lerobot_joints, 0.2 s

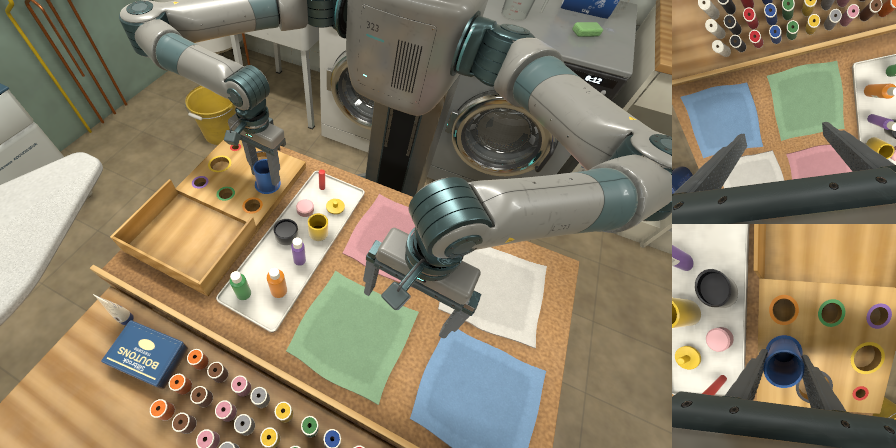R joints 89 42 -90 130 -92 90 -92, 460 -169 865, 0 0 -100, 0 -100 0, 55. L joints 103 44 -91 88 99 -98 44, 658 307 1004, 0 0 -100, 0 -100 0, 128. Torso joints 620. Base. Camera 921 319 1585, -49 -29 -82, -53 85 2
{"right_j1.pos": 88.9, "right_j2.pos": 42.4, "right_j3.pos": -90.4, "right_j4.pos": 130.0, "right_j5.pos": -91.6, "right_j6.pos": 89.6, "right_j7.pos": -92.3, "right_grip.pos": 43, "left_j1.pos": 103.2, "left_j2.pos": 44.1, "left_j3.pos": -91.0, "left_j4.pos": 87.5, "left_j5.pos": 99.1, "left_j6.pos": -98.5, "left_j7.pos": 44.0, "left_grip.pos": 100, "t1.pos": 619.7, "forward.pos": 0.0, "left.pos": 0.0, "turn_left.pos": 0.0}

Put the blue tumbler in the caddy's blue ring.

{"right_j1.pos": 88.9, "right_j2.pos": 42.4, "right_j3.pos": -90.4, "right_j4.pos": 130.0, "right_j5.pos": -91.6, "right_j6.pos": 89.6, "right_j7.pos": -92.3, "right_grip.pos": 60, "left_j1.pos": 103.2, "left_j2.pos": 44.1, "left_j3.pos": -91.0, "left_j4.pos": 87.5, "left_j5.pos": 99.1, "left_j6.pos": -98.5, "left_j7.pos": 44.0, "left_grip.pos": 100, "t1.pos": 619.5, "forward.pos": 0.0, "left.pos": 0.0, "turn_left.pos": 0.0}
